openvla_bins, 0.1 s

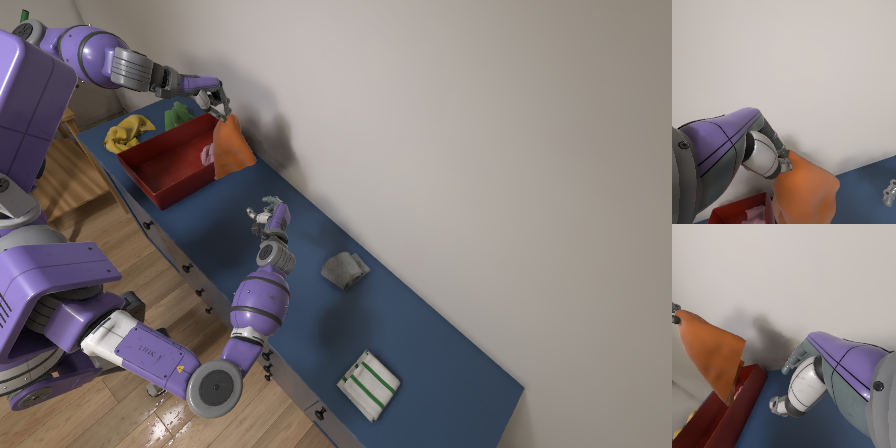R -218 -52 932, -74 -33 59, 65 -58 49, 24, tips 15 19 124, 15 74 125, 6 43 75, -10 40 66. L -286 -280 851, 27 53 80, -63 73 -27, 0, tips 14 -40 124, 17 -53 125, 6 -45 63, -10 -43 55. Base. Camera 1000, 16 -53 -83

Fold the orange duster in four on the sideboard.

124 125 131 134 124 134 65 128 128 128 128 128 128 128 128 128 128 128 128 131 128 126 129 123 119 0 128 128 128 128 128 128 128 128 128 128 128 128 128 128 128
